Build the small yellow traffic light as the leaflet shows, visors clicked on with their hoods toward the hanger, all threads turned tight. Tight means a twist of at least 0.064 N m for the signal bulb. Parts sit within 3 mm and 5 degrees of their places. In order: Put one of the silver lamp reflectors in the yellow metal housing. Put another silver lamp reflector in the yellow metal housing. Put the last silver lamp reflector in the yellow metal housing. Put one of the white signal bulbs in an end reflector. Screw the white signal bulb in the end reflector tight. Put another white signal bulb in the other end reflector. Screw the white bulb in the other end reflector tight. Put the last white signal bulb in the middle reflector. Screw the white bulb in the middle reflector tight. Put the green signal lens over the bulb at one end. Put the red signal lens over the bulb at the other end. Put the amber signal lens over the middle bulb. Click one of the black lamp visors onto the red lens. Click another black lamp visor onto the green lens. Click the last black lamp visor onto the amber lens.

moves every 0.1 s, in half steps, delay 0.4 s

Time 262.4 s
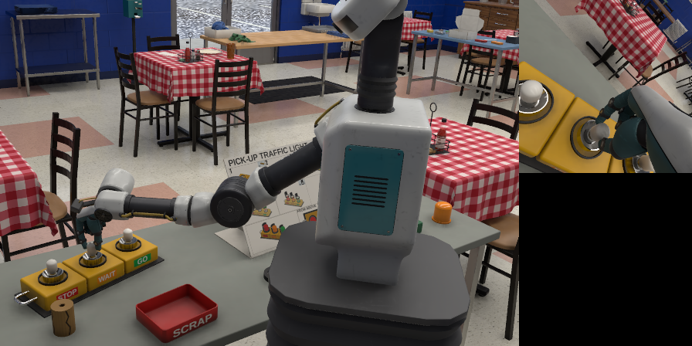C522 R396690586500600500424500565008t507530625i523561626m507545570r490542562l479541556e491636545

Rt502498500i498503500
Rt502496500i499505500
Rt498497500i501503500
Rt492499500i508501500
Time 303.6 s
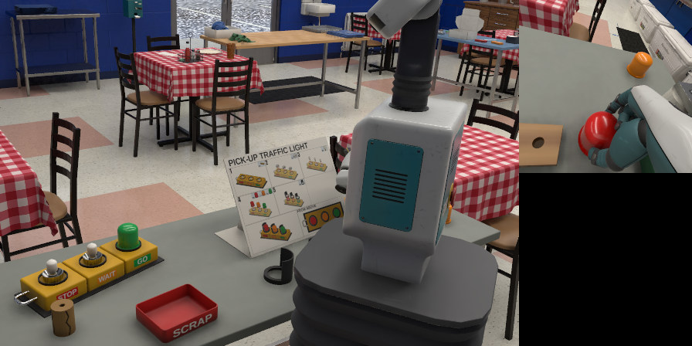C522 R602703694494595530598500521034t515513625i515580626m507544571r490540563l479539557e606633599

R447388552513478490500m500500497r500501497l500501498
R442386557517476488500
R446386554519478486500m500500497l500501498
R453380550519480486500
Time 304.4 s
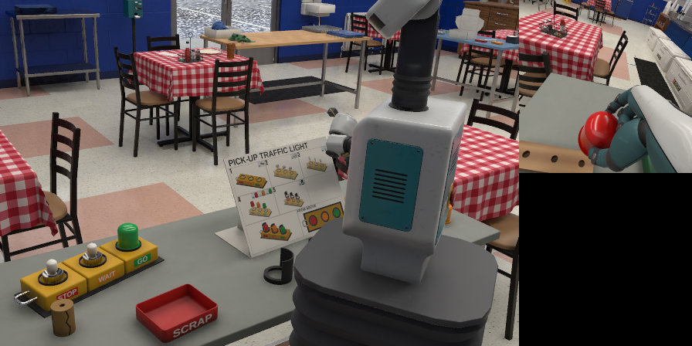C522 R589665710496590542591486539033t515514624i515580626m507544564r490541557l479541552e608620607

R484366522520492482500
R492364517520494480500
R499360512520498480500
R507362505518500480500
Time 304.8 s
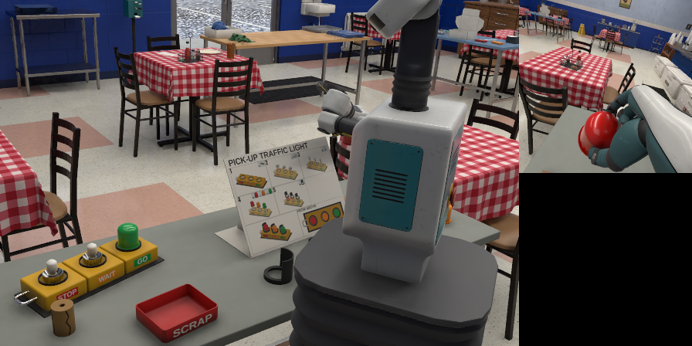C522 R582636719502584554583468546034t515514624i515580626m507545562r490542556l478541551e601616611

R510364499518502480500
R487400491512498483500
R444464484503488490500
R403524479496480496500
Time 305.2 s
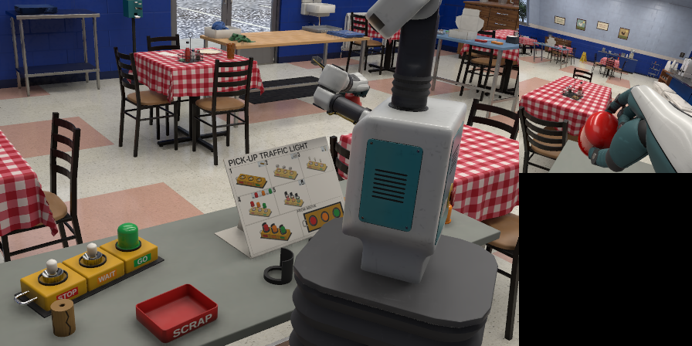C522 R581612723511576564577453543034t515514624i515580626m507545562r490543556l478541551e597613613

R386556474492476503500
R384566473491476505500
R388566468491476507500
R389564462491476507500
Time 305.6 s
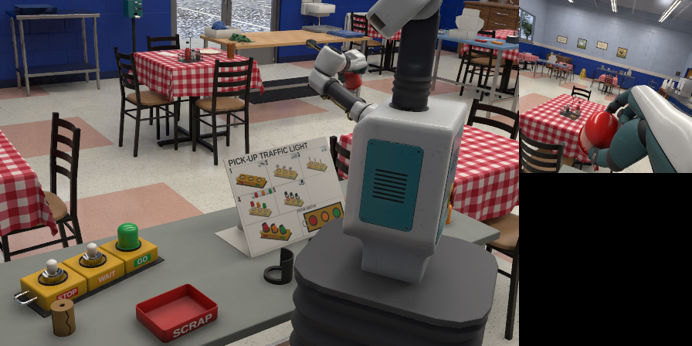C522 R573599721514572568569444546034t515514624i515580626m507545562r490543556l478541551e588613615

R390560456489476507500
R390554452489476507500
R390548448491476509500
R391546442491476509500
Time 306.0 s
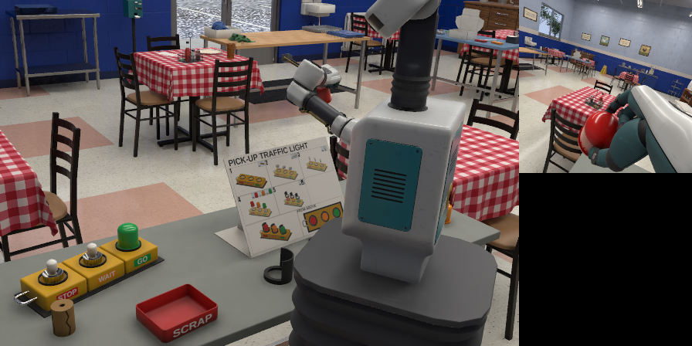C522 R552611717502576565563449558034t515514624i515580626m507545562r490543556l478541551e580620612

R390544438491476509500
R390540434491476509500
R393534429491476511500
R395528425491476511500t500518498
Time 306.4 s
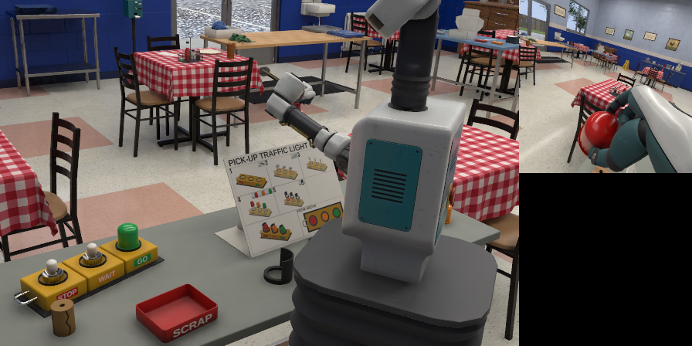C522 R529623708487580558555457571034t515514624i515580626m507545562r490543556l478541551e570628606

R397524421491476511500
R398520417493476511500
R402514412493476513500
R403512408491476513500
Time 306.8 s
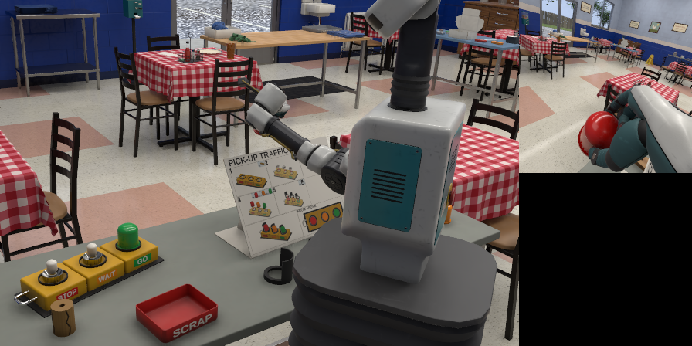C522 R503633692471583549543466583034t515514624i515580626m507545562r490543556l478541551e558637596

R405506408491476513500
R413500409493478513500
R422496414493480513500
R435494425495484513500
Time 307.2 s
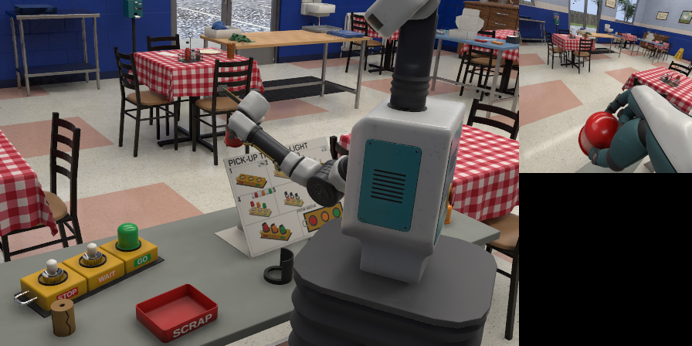C522 R484636678459582540533472590034t514514625i515579626m507545562r490543556l478541551e551641589

R451492441495488509500
R469494461497492506500
R488494481
R499496494500498502500
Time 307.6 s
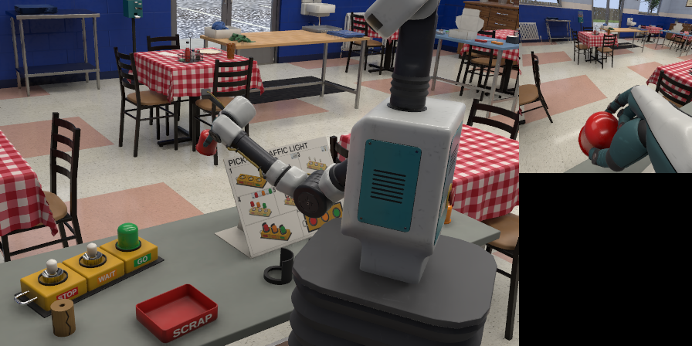C522 R466637660447580529521480595034t514514625i515579626m507545562r490543556l478541551e542644579

R502496498
hold
B501501501
B506505510
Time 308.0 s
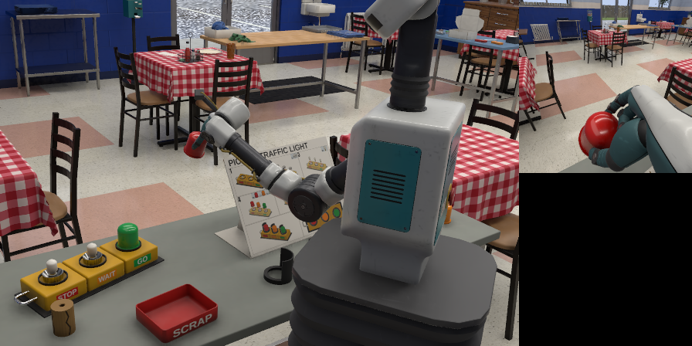C522 R460637654443578525518482597034t514514625i515579626m507545562r490543556l478541551e538644574

B514514527
B523523545
B530530556
B532532560
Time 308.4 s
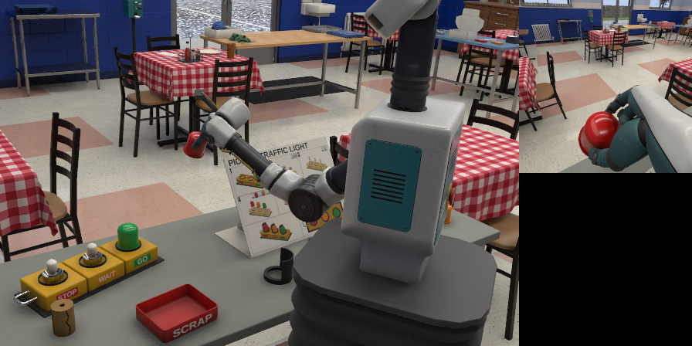C522 R458637653442578524516482597034t514514625i515579626m507545562r490543556l478541551e536644573

B530530555
B523523543
B513513525
Rt502518497
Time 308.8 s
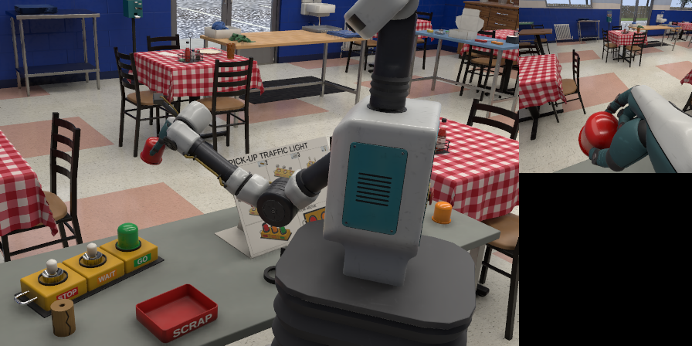C522 R425637632439578517504482598034t514514625i515579626m507545562r490543556l478541551e517644565

hold
hold
hold
hold
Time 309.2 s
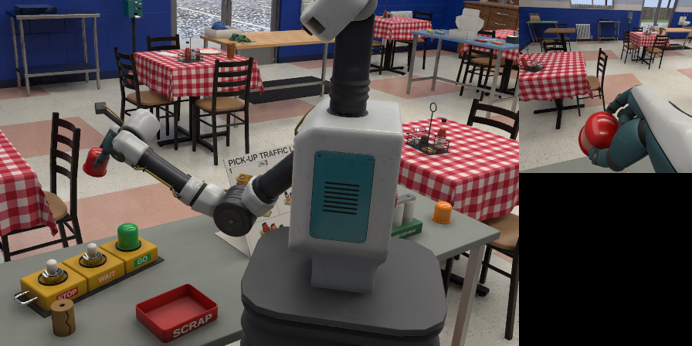C522 R399636611438578511493481598034t514514625i515579626m507545562r490543556l478541551e496645554

hold
hold
hold
hold
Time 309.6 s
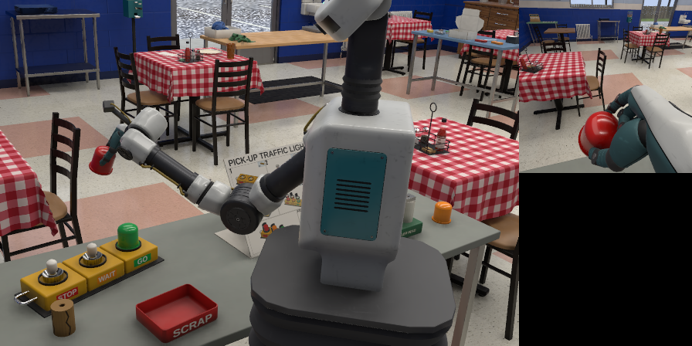C522 R401637613438578510493482598034t515514624i515579626m507545562r490543556l478541551e496645554

hold
hold
R491508475500492496500
R481520452497484492500
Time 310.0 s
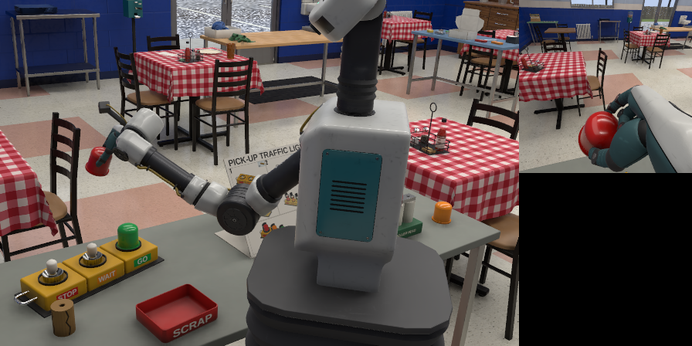C522 R400637612438578510493482598034t515514624i515579626m507545562r490543556l478541551e496644554

R467530423499476492500
R459530404503472494500
R455520388510470503500
R454512380515470508500
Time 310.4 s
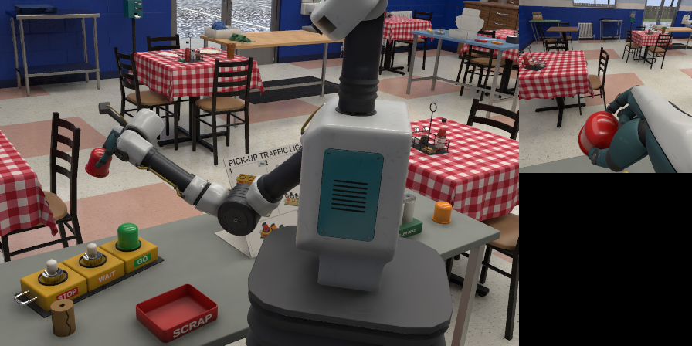C522 R399638610439579508490482598034t515514624i515579626m507545562r490543556l478541551e496645553

R452520381512466501500
R454538392504464485500
R458566414498464468500
R465588438495468456500
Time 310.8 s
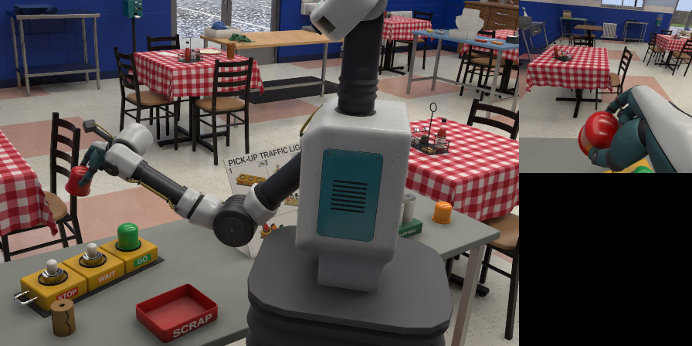C522 R390644590440580499471479593034t515514624i515579626m507545562r490543556l478541551e494646542

R472600451493472455500
R477602460494476460500
R489594473497484476500
R496578486499492490500
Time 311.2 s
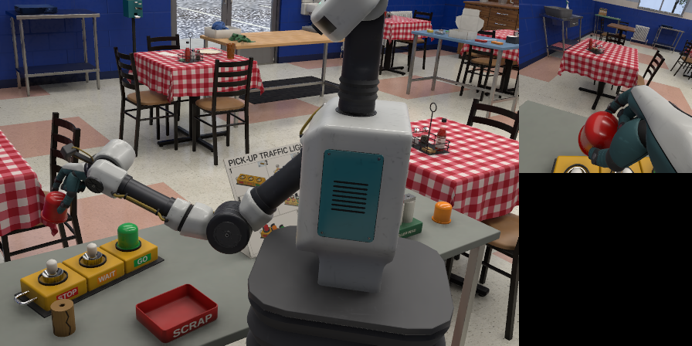C522 R382655570453588488447483583034t515514624i515579626m507545562r490543556l478541551e490645531

R504554496
R504534500
R502514500
R502504498
